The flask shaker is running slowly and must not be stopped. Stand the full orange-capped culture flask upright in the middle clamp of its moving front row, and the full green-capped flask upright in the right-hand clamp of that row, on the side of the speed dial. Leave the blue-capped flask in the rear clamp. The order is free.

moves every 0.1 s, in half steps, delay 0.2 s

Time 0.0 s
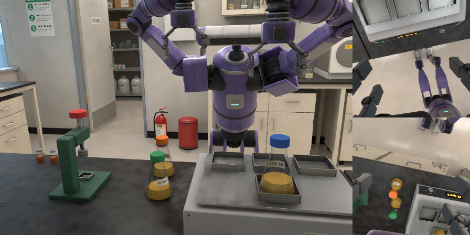C516 R511525542500600500598500481128e461490605 L579539482500600500402500519128e652498520

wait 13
R498508494502504492500
R496520486506510480500
R492534474510518464500
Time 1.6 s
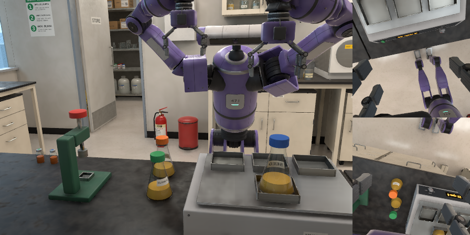C516 R511525542501600500598499481128e461491604 L579539482500600500402500519128e652498520

R488546464515526452500
R485554454519536440500
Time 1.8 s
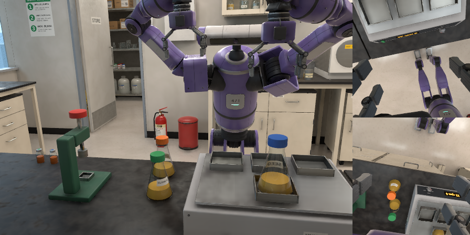C516 R511528540510599503597491476128e457494603 L579539482500600500402500519128e652498520

R477560444523546430500
R465568436525554426500
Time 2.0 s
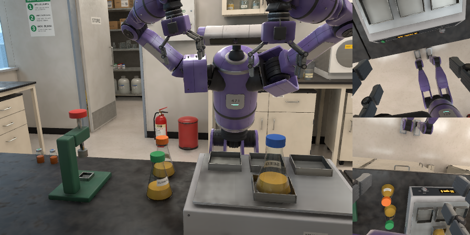C516 R510534535530595507590474465128e451502602 L579539482500600500402500519128e652498520

R449578429529564424500
R433588427533570424500
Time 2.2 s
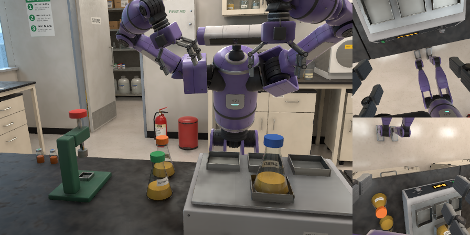C516 R507540529556583507572456446128e445512602 L579539482500600500402500519128e652498520

R417600431535574428500
R405610441537574434500e465612548
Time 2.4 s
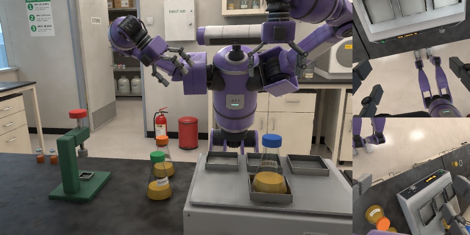C516 R501549521578563500542448426128e439524605 L579539482500600500402500519128e652498520

R401618455537572442500e473610550
R404620471535564450500e483598550
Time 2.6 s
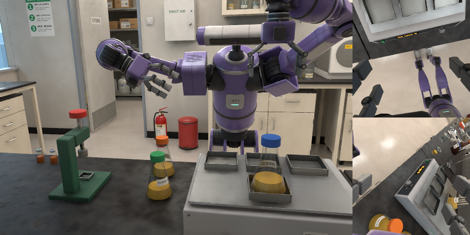C516 R491560514589542484506453412128e435535609 L579539482500600500402500519128e652498520

R414612485533554460500e493574548
R432596495526544472500e498558538
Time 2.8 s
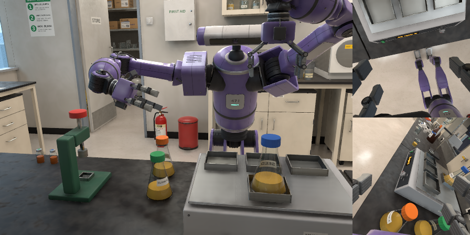C516 R480573509590527466474468409128e433545615 L579539482500600500402500519128e652498520

R454568499518530482500e500538526
R476534502508516492500e502516514
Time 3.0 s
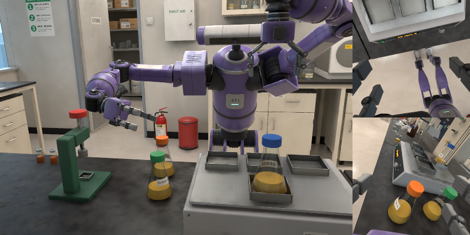C516 R471585508585519452454484412128e433552619 L579540482500600500402500519128e652498520

R492512500
R500500498500500500500
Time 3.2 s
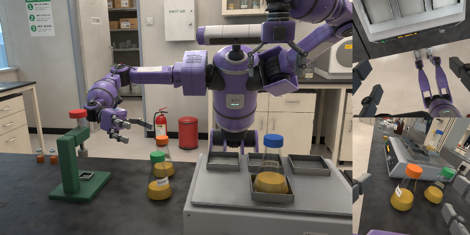C516 R467591508582517445446492417128e433554621 L579539482500600500402500519128e652498520

hold
hold
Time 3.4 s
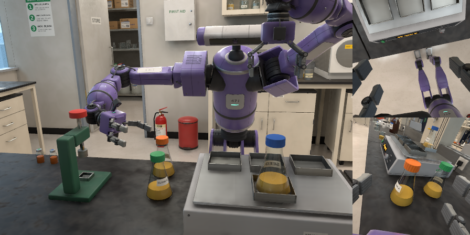C516 R467592508581517444444492417128e433554621 L579539482500600500402500519128e651498520

hold
hold
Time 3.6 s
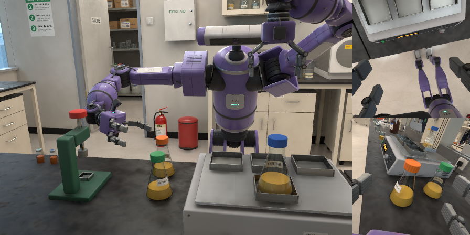C516 R467592508581517444445492417128e433554621 L579539482500600500402500519128e651498520

hold
hold
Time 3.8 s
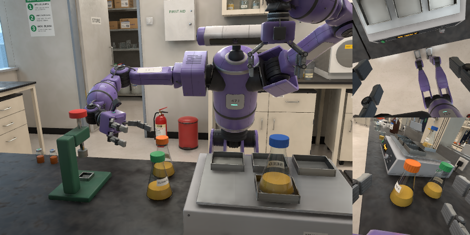C516 R467592508581517444445492417128e433554621 L579539482500600500402500519128e651498520

hold
R522510486500500500460
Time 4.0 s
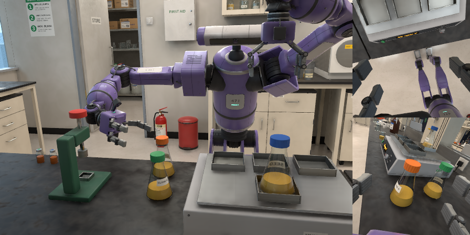C516 R467592508581517444445492417128e433554621 L579539482500600500402500519128e651498520

R544518471500500500460
R557522461500500500460
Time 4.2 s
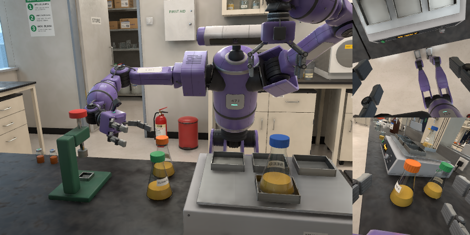C516 R469593507581517444445492417128e433555620 L579539482500600500402500519128e652498520

R559524457
R557524459
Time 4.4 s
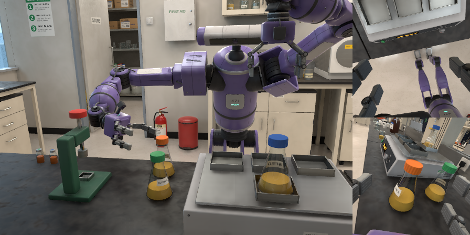C516 R475595503582517445445492417127e433558617 L579539482500600500402500519128e651498520

R550522465500502502466
R538518473
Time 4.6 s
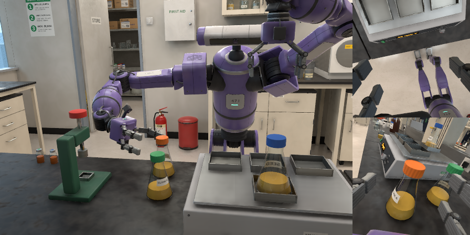C516 R481598499582517445445492417100e433562613 L579539482500600500402500519128e651498520

R528512480
R514506490
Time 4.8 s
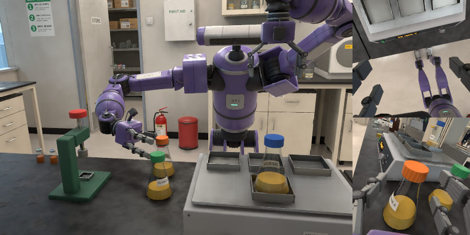C516 R486600495581517445445492417085e433565611 L579539482500600500402500519128e651498520

hold
R500500500
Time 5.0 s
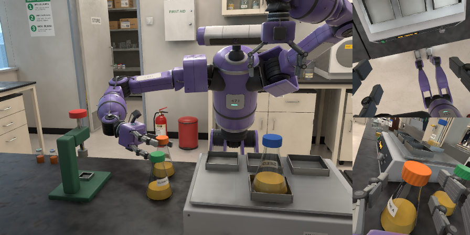C516 R487600494581517444445492417084e433566610 L579539482500600500402500519128e651498520

hold
hold
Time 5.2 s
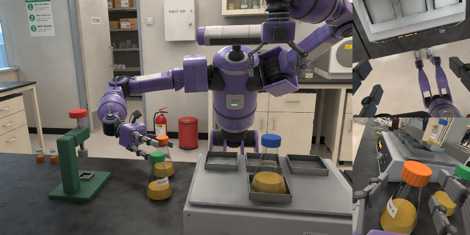C516 R487600494581518444445492417084e433566610 L579539482500600500402500519128e652498520

hold
R500500500500500500460
R500500500500500500460
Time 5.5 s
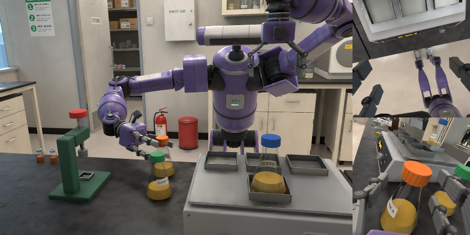C516 R488600494581518444445492417084e433566609 L579539482500600500402500519128e652498520

R500500500500500500460
hold
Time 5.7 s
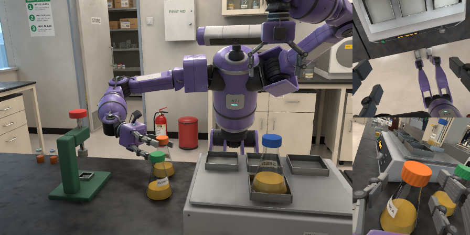C516 R488600494581518444445492417084e433566609 L579539482500600500402500519128e652498520

R500500500500500500460
R500500500500500500474
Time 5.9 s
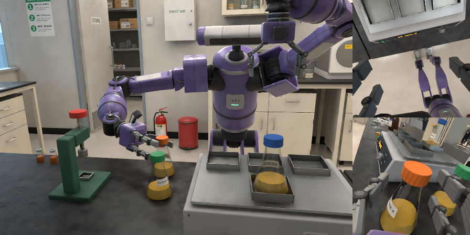C516 R488600494581518444445492417072e433566609 L579539482500600500402500519128e652498520

hold
hold
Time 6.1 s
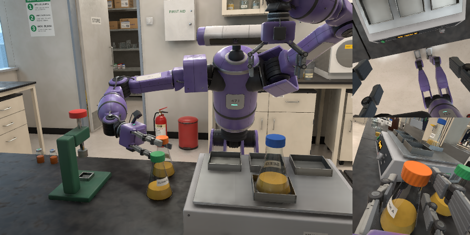C516 R488600494581518444445492417044e433566609 L579539482500600500402500519128e652498520

R500488500500500500492
R502466500e498472500
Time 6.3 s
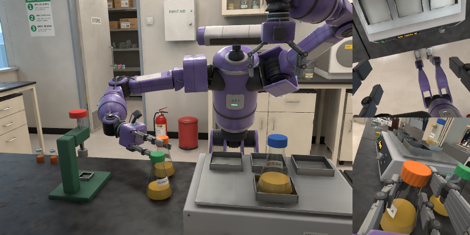C516 R488600494581517444445492417044e433566610 L579539482500600500402500519128e652498520

R506440496e496450498
R512418494
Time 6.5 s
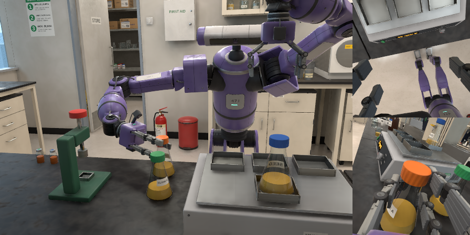C516 R487599494581517444445492417044e433564610 L579539482500600500402500519128e652498520

R522408488
R536402480500498498500
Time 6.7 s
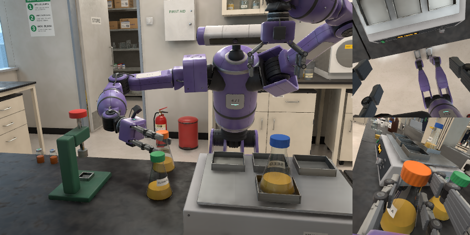C516 R488592494581518444445492417044e433557609 L579540482500600500402500519128e651499520

R550412473500498498500
R560422465
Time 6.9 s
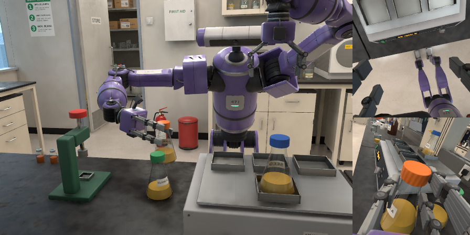C516 R491581492581518444445492417044e433551608 L579539482500600500402500519128e651499520

R573438459
R583454453500498500500
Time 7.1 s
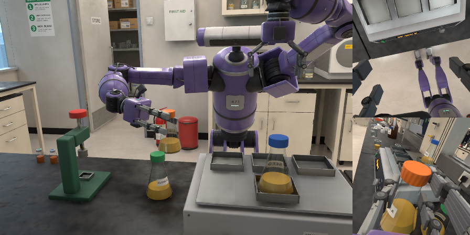C516 R497572489582518445445492417044e433549604 L579539482500600500402500519128e651499520

R589470449
R593482447e513522416
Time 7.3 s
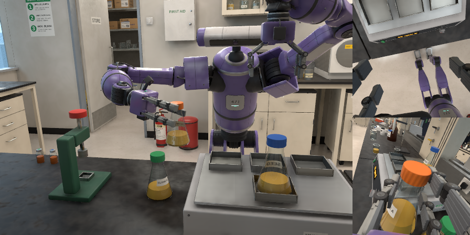C516 R506566484582518445446492416044e433551597 L579539482500600500402500519128e651499520

R595492449e517516418
R595498449498498500500e523514412
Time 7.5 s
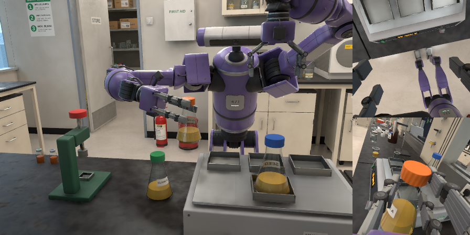C516 R515563479582518446447493416044e435554588 L579539482500600500402500519128e651499520

R595506449
R595506445500498500500
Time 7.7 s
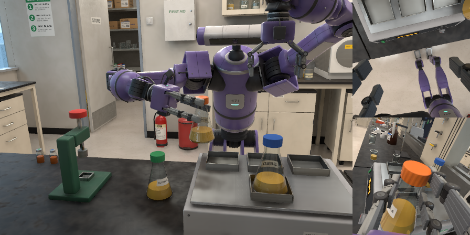C516 R526562473583518447447492416044e437555579 L579539482500600500402500519128e652498520

R595504447
R597504449
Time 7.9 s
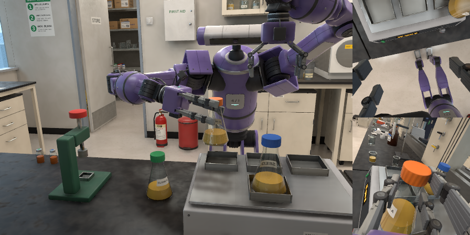C516 R536562467583517447448492415044e441556569 L579540482500600500402500519128e652498520

R593504451500500500500
R585504453500498500500
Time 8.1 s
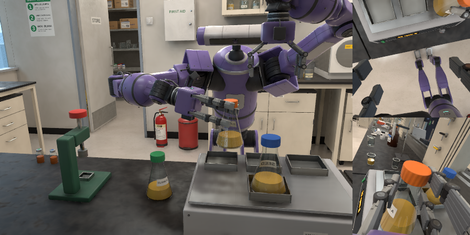C516 R546563462584517448449492415044e446556559 L579539482500600500402500519128e651498520

R569504461
R552504471
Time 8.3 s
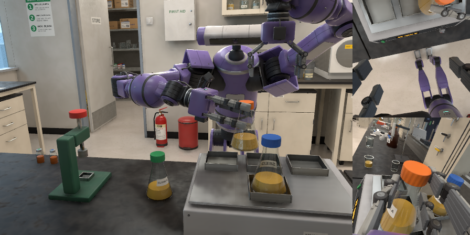C516 R556563457584517449449492414044e451555551 L579539482500600500402500519128e651498520

R532504482
R514502494
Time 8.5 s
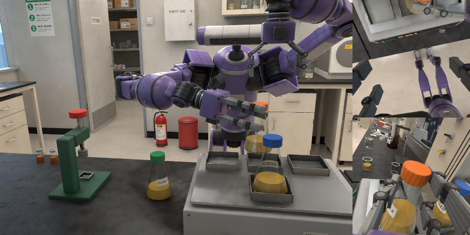C516 R563563453584517449450492414044e455554546 L579539481500600500402500519128e651498520

hold
hold
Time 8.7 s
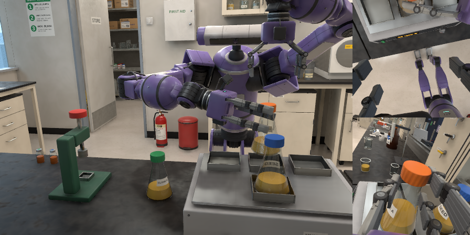C516 R566563451584517449449492414044e456554545 L579539482500600500402500519128e652498520

hold
hold
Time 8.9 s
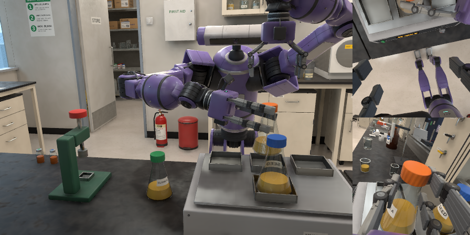C516 R566563451584517449449492414044e456554545 L579539482500600500402500519128e652498520

hold
hold
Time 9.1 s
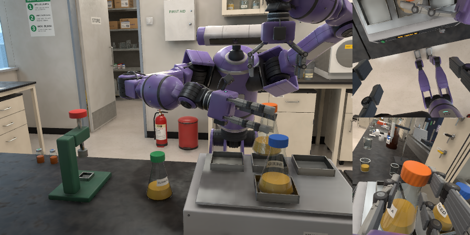C516 R566563451584517449449492414044e456554545 L579539482500600500402500519128e652498520

hold
R498504500
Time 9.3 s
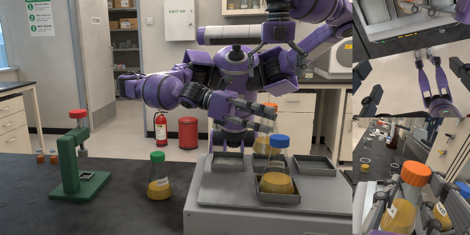C516 R566563451584517449449492414044e456554545 L579539482500600500402500519128e652498520

R496506500
R494506500
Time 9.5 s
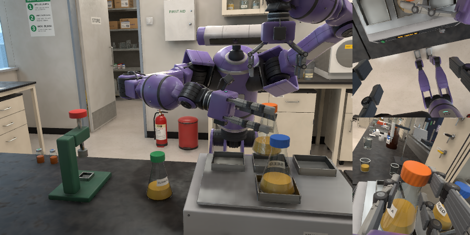C516 R566564451584517449449492414044e456554545 L579539482500600500402500519128e652498520

R494504502
R496504502
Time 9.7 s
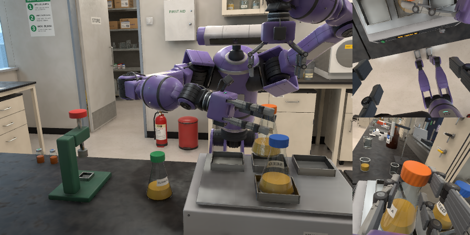C516 R565565451584517449449492414044e456555545 L579539482500600500402500519128e652498520

R496506502
R496506500
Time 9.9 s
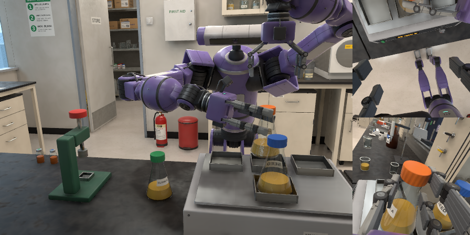C516 R564565451584517449449492414044e456556545 L579539482500600500402500519128e652498520

R494508500
R496510500
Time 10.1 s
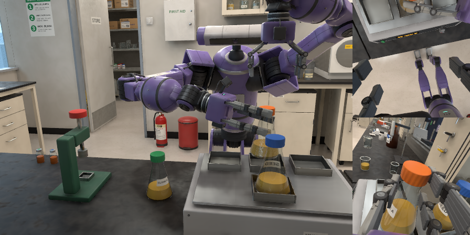C516 R564566451584517449449492414044e455556546 L579539482500600500402500519128e652498520

R500514500
R500518502
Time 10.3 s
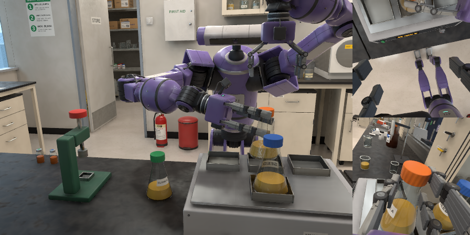C516 R563567451584517449449492414044e455558546 L579539482500600500402500519128e652498520

R500520502
R500518500
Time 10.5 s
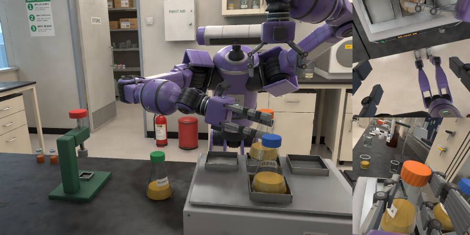C516 R563569451584517449449492414044e455559546 L579539482500600500402500519128e652498520

R502516498
R506514500
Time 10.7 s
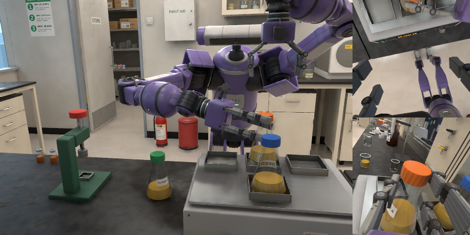C516 R563571451584517449449492414044e455561546 L579539482500600500402500519128e652498520

R508510500
R508506498
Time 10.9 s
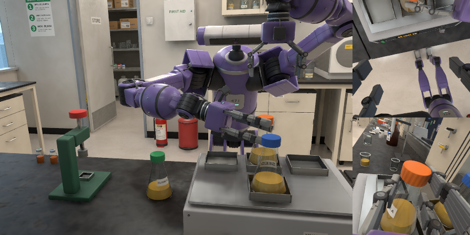C516 R564573451584517449449492414044e456562546 L579539482500600500402500519128e652498520

R508504498
R510502498
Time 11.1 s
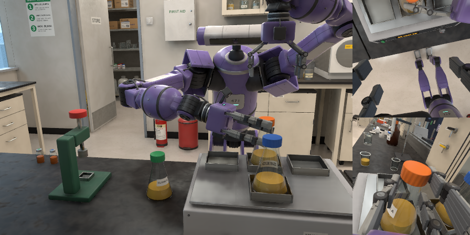C516 R565574451584517449449492414044e456562545 L579539482500600500402500519128e652498520

R510500498
R512500498
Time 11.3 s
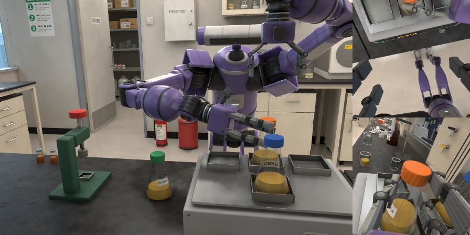C516 R566574451584517449449492414044e457562545 L579539482500600500402500519128e652498520

R512502498
hold
